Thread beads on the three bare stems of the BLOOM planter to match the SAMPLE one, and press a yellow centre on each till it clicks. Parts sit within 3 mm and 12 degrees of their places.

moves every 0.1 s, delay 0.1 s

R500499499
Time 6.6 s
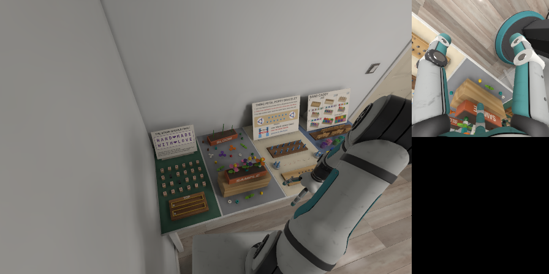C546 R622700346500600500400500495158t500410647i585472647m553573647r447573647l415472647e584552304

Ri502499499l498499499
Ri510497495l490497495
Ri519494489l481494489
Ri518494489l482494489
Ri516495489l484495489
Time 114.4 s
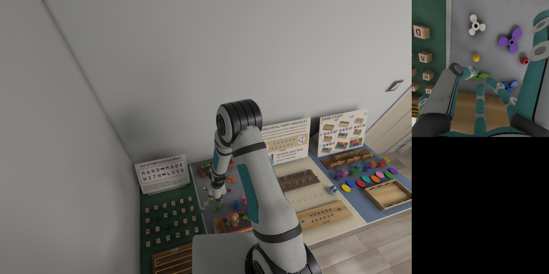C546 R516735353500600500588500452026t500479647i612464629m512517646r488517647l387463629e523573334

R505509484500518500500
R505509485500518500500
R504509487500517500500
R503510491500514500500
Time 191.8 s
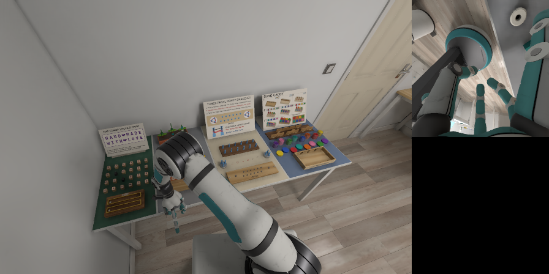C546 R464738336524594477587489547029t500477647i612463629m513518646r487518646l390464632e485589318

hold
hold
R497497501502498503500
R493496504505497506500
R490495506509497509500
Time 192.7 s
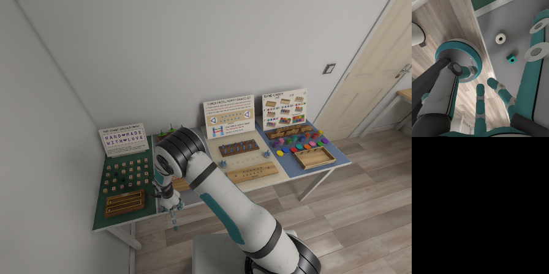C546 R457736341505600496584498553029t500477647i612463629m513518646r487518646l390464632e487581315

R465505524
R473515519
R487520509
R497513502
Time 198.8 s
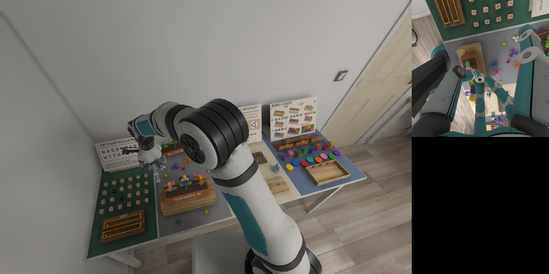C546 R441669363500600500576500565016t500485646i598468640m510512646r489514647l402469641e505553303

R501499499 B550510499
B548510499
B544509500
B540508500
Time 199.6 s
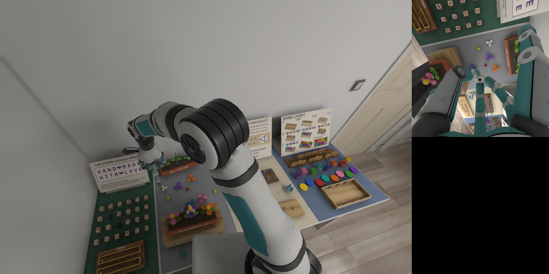C547 R442669363500600500576500564016t500485646i598468640m510512646r489514647l402469641e506553301

hold
hold
hold
hold
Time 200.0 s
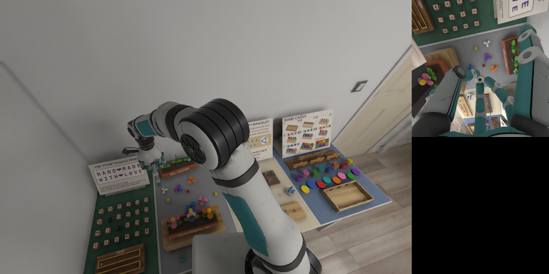C546 R442669363500600500576500564016t500485646i598468640m510512646r489514647l402469641e505553302

hold
hold
hold
hold
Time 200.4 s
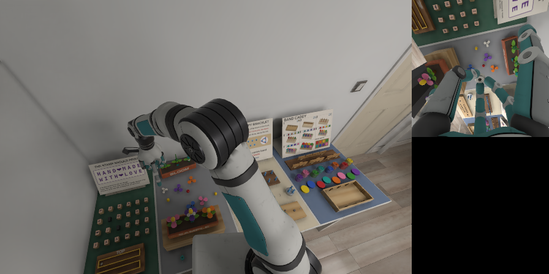C546 R441669363500600500576500564016t500485646i598468640m510512646r489514647l402469641e505553303

R500507507500499500500
R499517518
R497527528500498500500
R496532534501497500500
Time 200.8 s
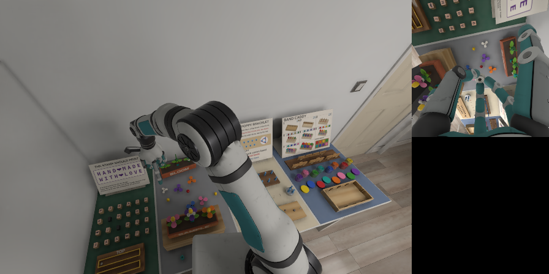C546 R440676371500600499575500566016t500485646i598468640m510512646r489514647l402469641e502560309

R496535537501497500500
R496535537501497501500
R496536536501497501500
R496537535501497500500
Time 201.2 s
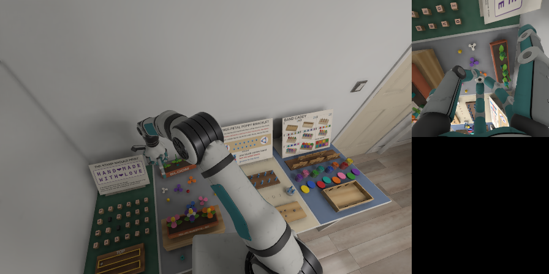C546 R438692387500600500572500569016t500485646i598468640m510512646r489514647l402469641e496577321

R496537535501496500500
R496537533501496501500
R498532524
R500524514501499501500
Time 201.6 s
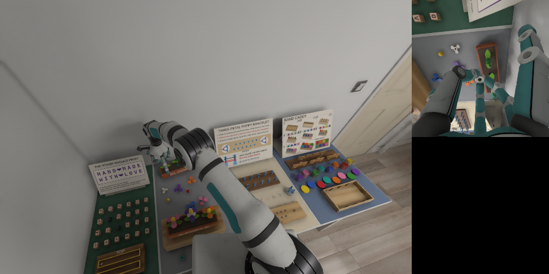C547 R436709401500600500569500573016t500485646i598468640m510512646r489514647l402469641e493600330

R500512506501499501500
hold
hold
hold
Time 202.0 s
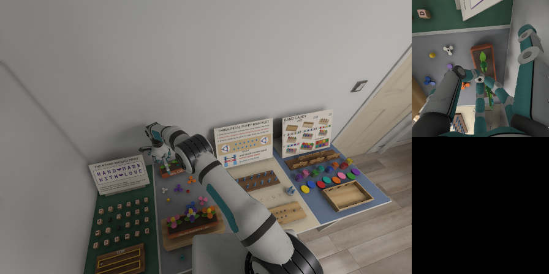C546 R436712403500600500568500573016t500485646i598468640m510512646r489514647l402469641e493604331

hold
R499501504
R498503508
R499505506
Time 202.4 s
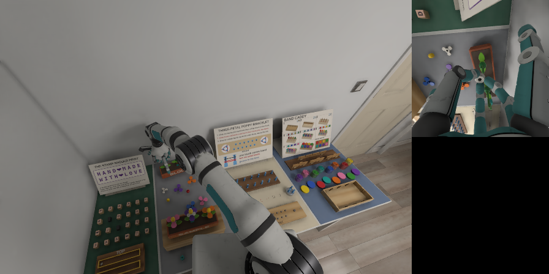C546 R435713405500600500568500573016t500485646i598468640m510512646r489514647l402469641e493608332

R501506501
R501507499
R501508499
R501510499
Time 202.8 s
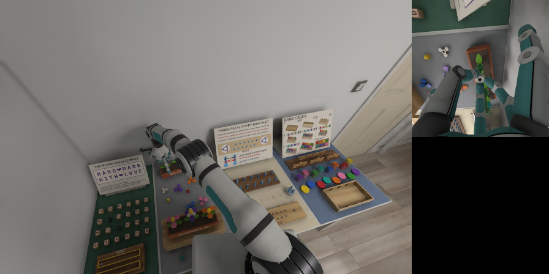C546 R435717406500600500568500573016t500485646i598468640m510512646r489514647l402469641e493612332

R501512499
R501513499
R501511499
R502507499t501503498m499499499
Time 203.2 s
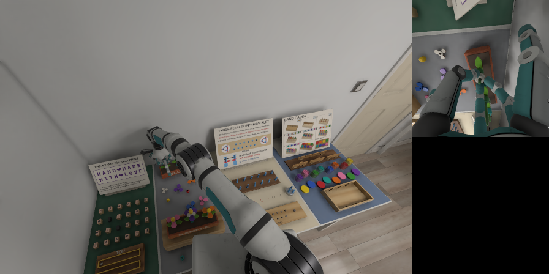C546 R435723406500600500568500573016t500485646i598468640m510512646r489514647l402469641e493617332

Ri501500499l499499499
R501499498500500500500
Rt500503499i502499499r502497498l498499498
Ri502499499l498499498
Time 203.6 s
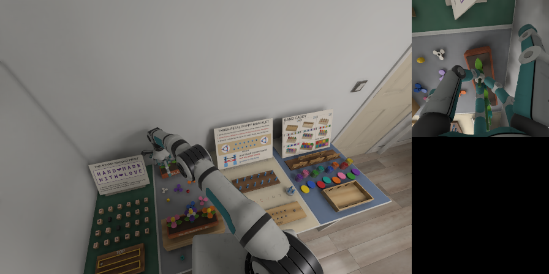C546 R435723406500600500568500573016t500485646i598468640m510513646r489514647l402468640e493618332

Rt500502499m499499500r502498499l498500499
R502499499t500501499i499500500m500499500r501499500l500500501
Rt500500499i498501501m500501500r500501500l501500501
Rt500499500r499500500
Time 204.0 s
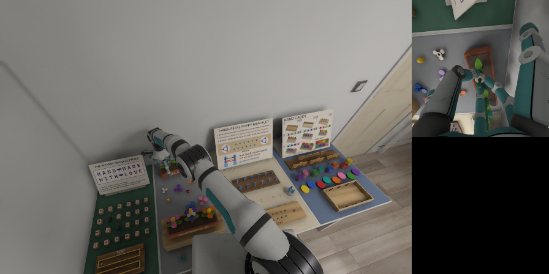C546 R435724406500600500568500573017t500484646i599468640m510513646r489514647l400467639e493618332

R501498499t500499500m501501500r499501500
Rt500499500m501501500
Rt500497500m502503500r498503500
Rt500494500i505498497m504505500r497505499l496499497
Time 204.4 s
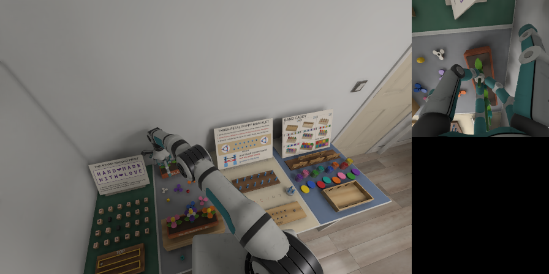C546 R435724406500600500568500573021t500482646i598468640m511514646r488516647l401468640e493618332

Rt500494500i509497494m503505500l491497494
Ri510497493l489497492
R501496498i509497493r500501500l491497493
R501487498t500496500i506498495m502504500r498503500
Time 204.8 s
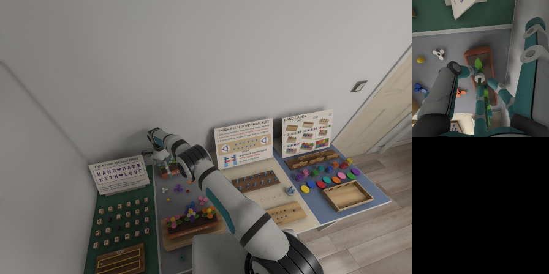C546 R435723406500600500568500573031t500477646i609465633m514519646r485520646l391464632e493618332

R502475498500499500500t500495500i504499496m502504500l497499497
R503461495500495500500
R504452491500490500500
R505449487500487500500i502499498l499500499
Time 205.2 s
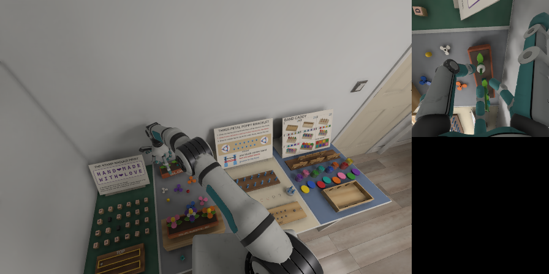C546 R435708404500600500562500578039t500472646i609465633m516523646r484522646l388463630e494602331

R507450484500486499500t500500501i502499498
R507450483499485499500
R507450482499485500500i504499496
R507450482499485500500
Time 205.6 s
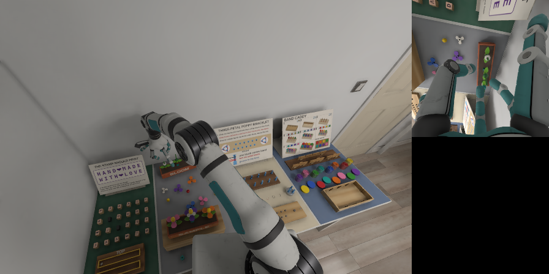C546 R438687397500600500543500590040t500472647i609465633m516523646r483522647l388464629e497581324

R506452483500485500500
R505461486500488499500i502499498
R505472489499492499500
R503485494499496500500
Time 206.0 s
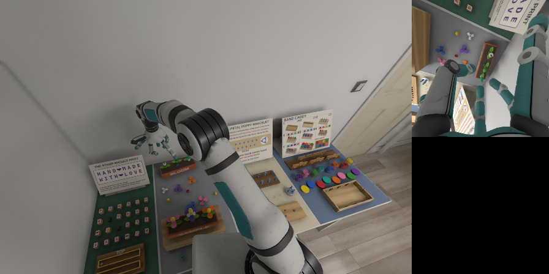C546 R440671392500600501527499596040t500472647i609465633m516523646r483522647l387464629e500570319

Ri504499496
hold
hold
B499500500
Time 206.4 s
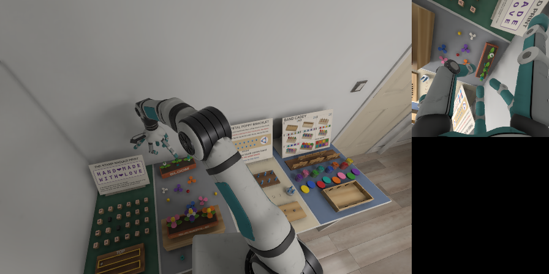C546 R440669391500600500525500597040t500472647i609465633m516523646r483522647l387464629e501568318

B494498500
B483496500
B470493501
R502496495 B459491501
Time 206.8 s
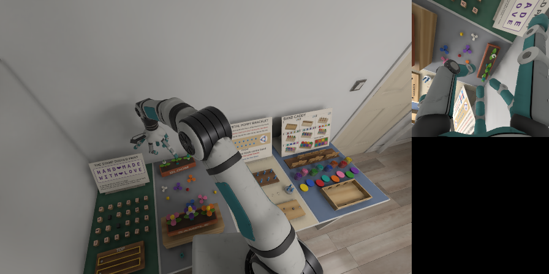C547 R441669390500600500525500597040t500472647i609465633m516523646r483522647l387464629e502568315

B451489501
B444487501
B441486501
B440486501
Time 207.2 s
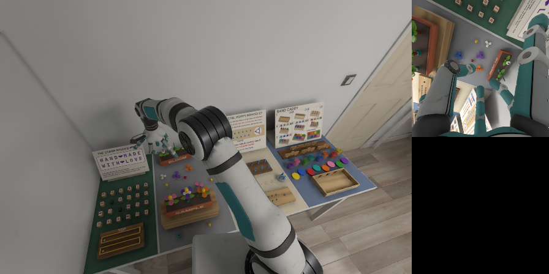C546 R440668391500600500525500597040t500472647i609465633m516523646r483522647l387464629e502568317

B441486501
B445487501
B451488501
B460491500
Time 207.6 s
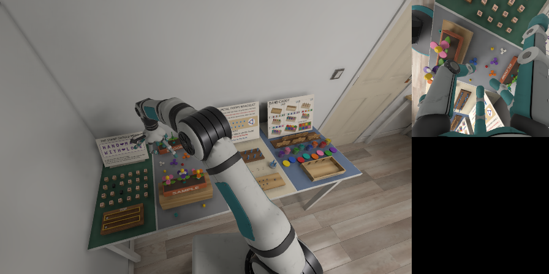C546 R440668391500600500525500597040t500472647i609465633m516523646r483522647l387464629e501568319

B471493500
B483496500
hold
hold
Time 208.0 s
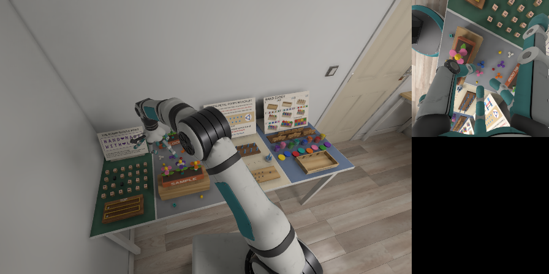C546 R440668392500600500525500597040t500472647i609465633m516523646r483522647l387464629e501568319

hold
hold
hold
hold
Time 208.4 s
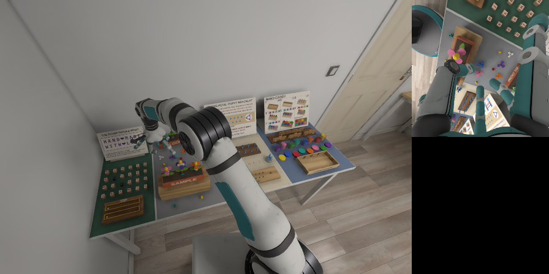C546 R440669391500600500525500597040t500472647i609465633m516523646r483522647l387464629e501568318

hold
hold
R505493489501498500500
R510487476501495500500
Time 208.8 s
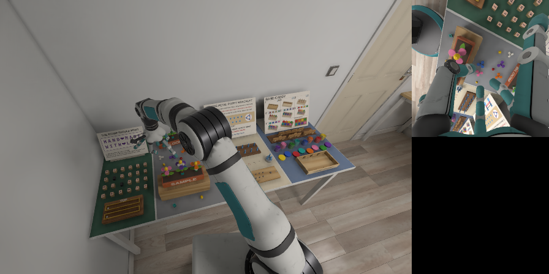C546 R440668390500600500525500597040t500472647i609465633m516523646r483522647l387464629e501568318

R514485463502492500500
R518490454502491499500
R519502451502490499500
R518515453502490500500
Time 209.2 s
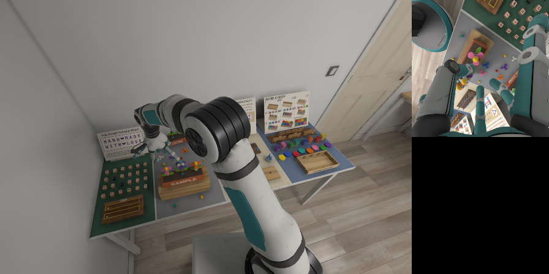C546 R448665371500600504510496599040t500472647i609465633m516523646r483522647l387464629e508552304

R515527459501490500500
R513536466501490499500
R511544473502490500500
R510548478502490500500
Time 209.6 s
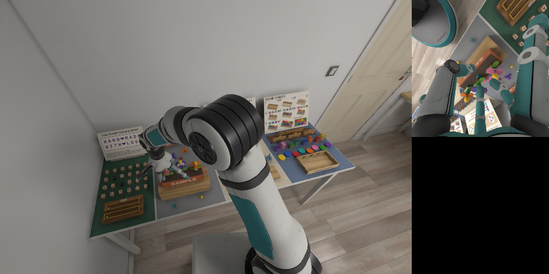C546 R453681356500600507495493600040t500472647i609465633m516523646r483522647l387464629e508550300

R508549482502490500500
R506550485502490501500
R505551488502491501500
R504551491502492501500
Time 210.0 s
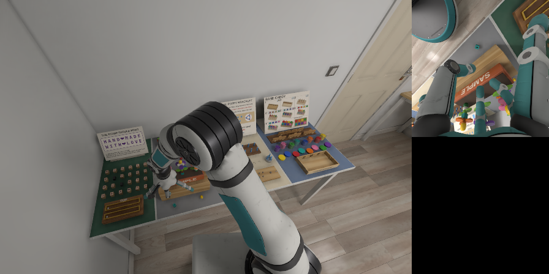C546 R455704350498600509480490598040t500472647i609465633m516523646r483522647l387464629e500558305

R504552493
R503552494
R502552496500500500500
R502549497
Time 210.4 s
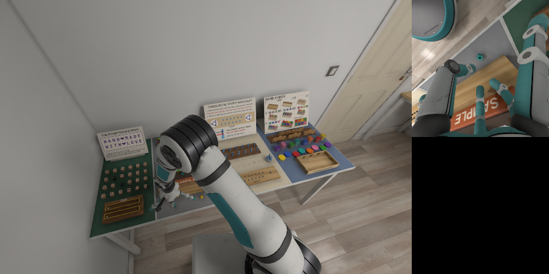C546 R456727348498599510476490597040t500472647i609465633m516523646r483522647l387464629e491573313

R502541498
R501529499
R501515499
hold
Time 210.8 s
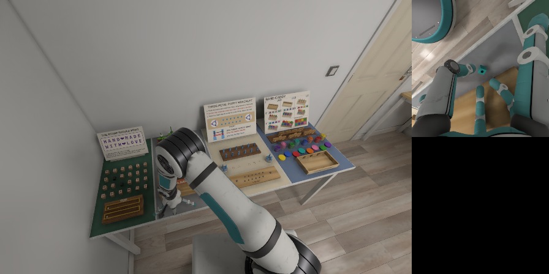C546 R457741347498600510477490597040t500472647i609465633m516523646r483522647l387464629e487583316

hold
hold
hold
R503487500
R505476499
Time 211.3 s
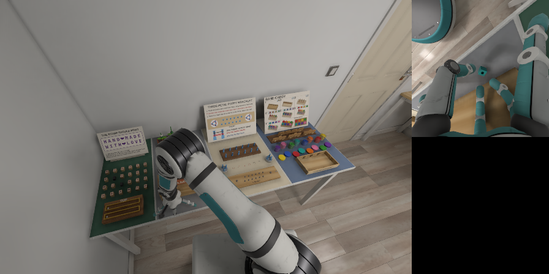C546 R457741347498599510477490597040t500472647i609465633m516523646r483522647l387464629e486584316

R510474498498504500500
R515477498496508499500
R516484499494512499500
R515491499493514498500
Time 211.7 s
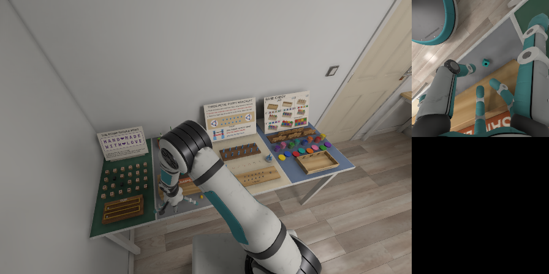C546 R460731347499600507482492598040t500472647i609465633m516523646r483522647l387464629e491575315

R515495498496515496500
R515496498500515494500
R515498497502515492500
R515500497502515491500
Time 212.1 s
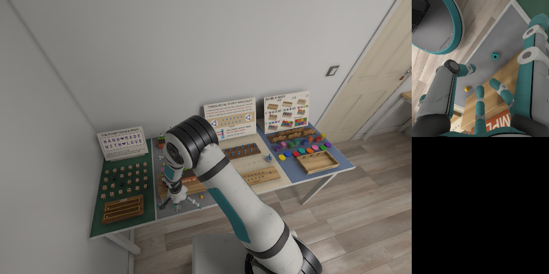C546 R468729346506600502508498600040t500472647i609465633m516523646r483522647l387464629e494573316

R515502498501515491500
R515503499501515492500
R514504499501515492500
R514505498500515491500
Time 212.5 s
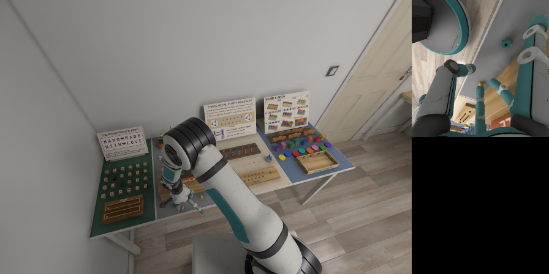C546 R474730346519598500530494595040t500472647i609465633m516523646r483522647l387464629e492576317

R513507498499515491500
R511509498499514492500
R507511499499511494500
R504510499499507496500
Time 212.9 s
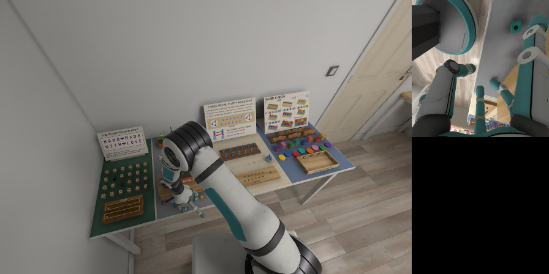C546 R480734345531595493549490587040t500472647i609465633m516523646r483522647l387464629e490583320

R502506499
R501501499500501500500
hold
hold
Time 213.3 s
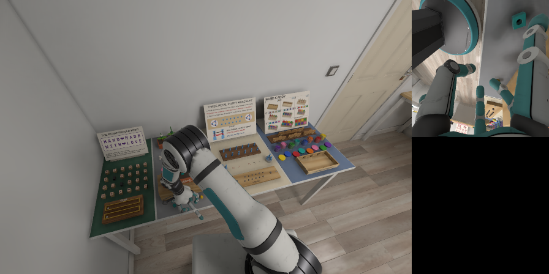C546 R480736345533594491553489584040t500472647i609465633m516523646r483522647l387464629e490585320

hold
R499504498
R498509498
R499512498
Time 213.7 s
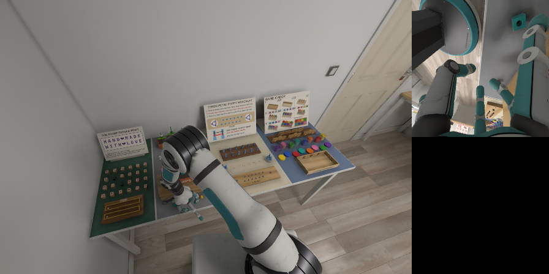C546 R480738345533594491553489584040t500472647i609465633m516523646r483522647l387464629e489587321

R500511499
R501508499
R501504499
R503501497
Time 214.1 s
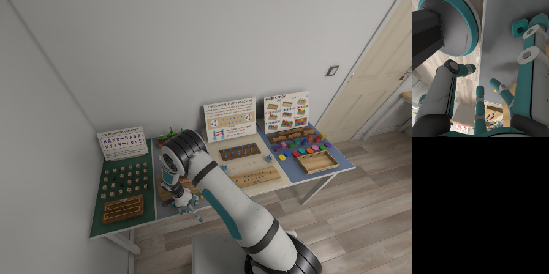C546 R479742345533594491553489584040t500472647i609465633m516523646r483522647l387464629e488590321

R505500495
R506499493
R507499493
R507499493
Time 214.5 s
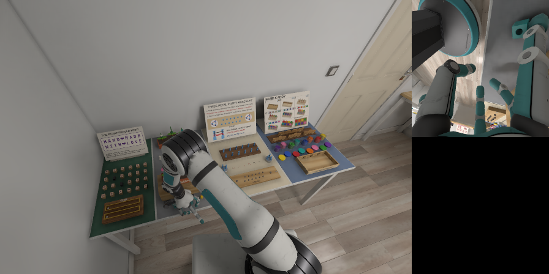C546 R482743342533594491553489584040t500472647i609465633m516523646r483522647l387464629e488589321

R507499493
R506499493
R506499494
R504498497
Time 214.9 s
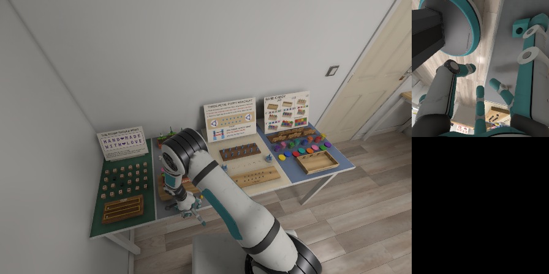C546 R484743340533594491553489584040t500472647i609465633m516523646r483522647l387464629e488588321

R501495500
R499484501
R499475500
R500481500
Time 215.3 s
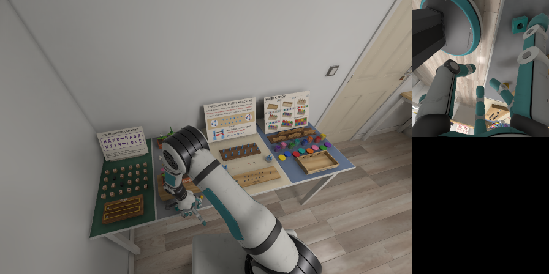C546 R484738340533594491553489584040t500472647i609465633m516523646r483522647l387464629e489585320

R501493500
hold
hold
hold
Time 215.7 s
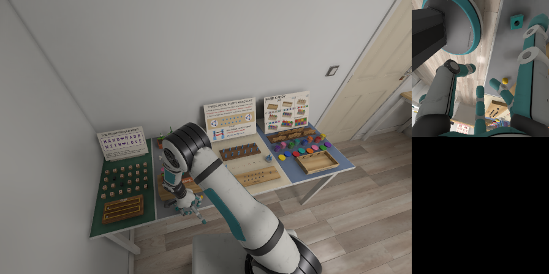C546 R484735340533594491553489584040t500472647i609465633m516523646r483522647l387464629e490581319

R495499500501499503500t500502500m500499500r501499500
R489499501502497507500t500502499r501500500
R483499502503496510500t500505498i502499498m498497499r502497499l503501503
R479501502503495513500t500502500i504499497m500499500r501499500l499500500
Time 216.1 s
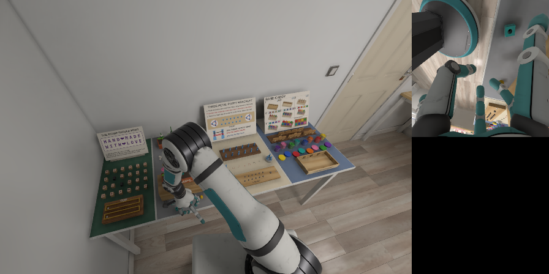C546 R479735341525597495551492586036t500474646i609465633m516522646r484522646l388464630e491580318

R476502503502494515500t500499500m500501500
R475502503502494515500t500502499i502499498m499498499r502498499l501500500
R473504504503495512500t500500501i502499498m500500501r500499500l500500499
R471507505502497509500t500499500i501499499m501500500
